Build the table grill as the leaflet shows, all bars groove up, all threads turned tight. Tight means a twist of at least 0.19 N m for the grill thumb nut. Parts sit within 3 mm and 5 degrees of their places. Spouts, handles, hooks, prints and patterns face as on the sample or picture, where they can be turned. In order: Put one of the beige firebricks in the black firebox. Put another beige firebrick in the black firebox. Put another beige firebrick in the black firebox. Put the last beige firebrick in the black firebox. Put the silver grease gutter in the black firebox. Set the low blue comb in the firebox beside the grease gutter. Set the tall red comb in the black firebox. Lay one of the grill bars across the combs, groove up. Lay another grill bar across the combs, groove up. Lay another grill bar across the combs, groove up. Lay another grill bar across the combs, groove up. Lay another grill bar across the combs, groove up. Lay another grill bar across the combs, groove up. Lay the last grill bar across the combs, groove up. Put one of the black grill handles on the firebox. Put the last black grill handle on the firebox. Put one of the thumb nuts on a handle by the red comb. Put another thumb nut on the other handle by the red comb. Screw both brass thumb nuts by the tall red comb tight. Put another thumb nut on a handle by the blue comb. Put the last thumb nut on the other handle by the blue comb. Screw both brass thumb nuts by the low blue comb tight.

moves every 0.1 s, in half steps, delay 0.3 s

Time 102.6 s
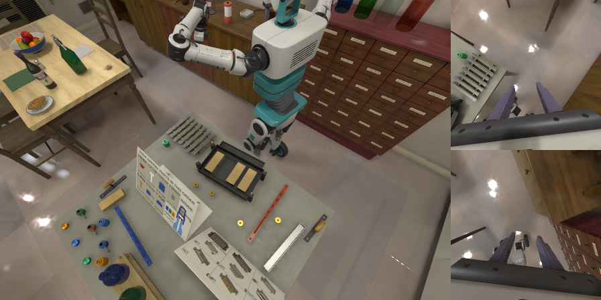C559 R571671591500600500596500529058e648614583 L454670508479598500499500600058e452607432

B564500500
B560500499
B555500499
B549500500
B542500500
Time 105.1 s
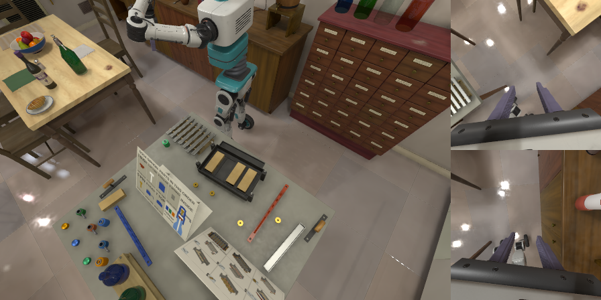C559 R461671659500600500580500559058e538614677 L379670540480598493464499593058e400607471

R499500498 L501500497 B563505580
B565505582
B566505583
B567505584
B567505585
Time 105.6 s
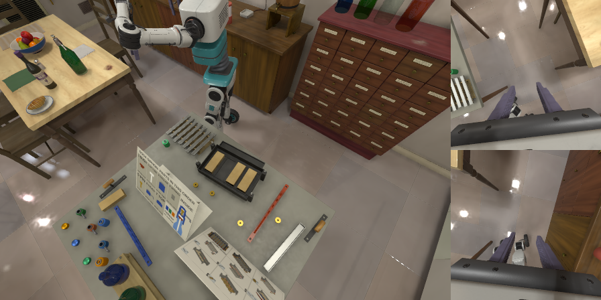C559 R400671653500600500560500580058e470614693 L356670516483598487439500579058e396607457

B566506584
B566506583
B565505582
B563504581
B561504578
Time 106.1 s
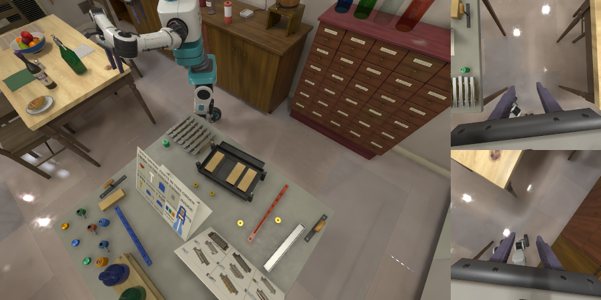C559 R337671628500600500531500595058e392614687 L339670483488598482417500556058e396607440

B559504575
B557504572
B554504568
L500500500 B551503564
B547502559
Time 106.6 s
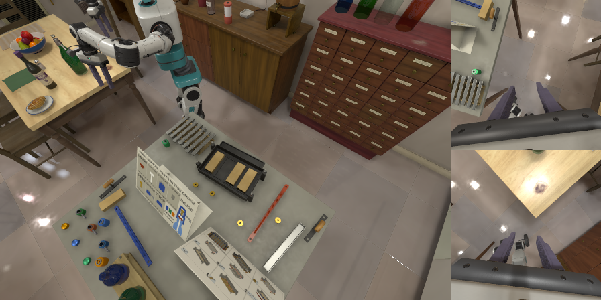C559 R290671587500600500502500600058e323614660 L334670450493598480404500529058e402607425

B543502554
B539502549
B535501544
L500500500 B530501538
R500500503 B525501532
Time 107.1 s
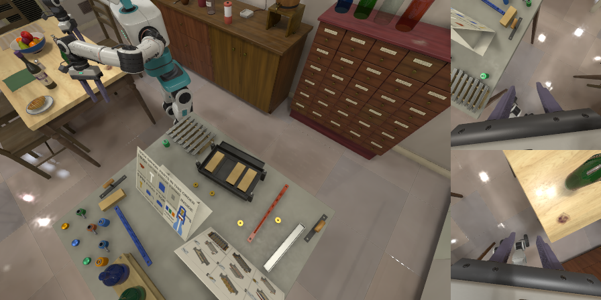C559 R262671547500600500479500598058e277614624 L337670424498598479400500506058e408607415

B520501526
B515500519
B510500512
R500500503 L499498501 B505500506
B505500500
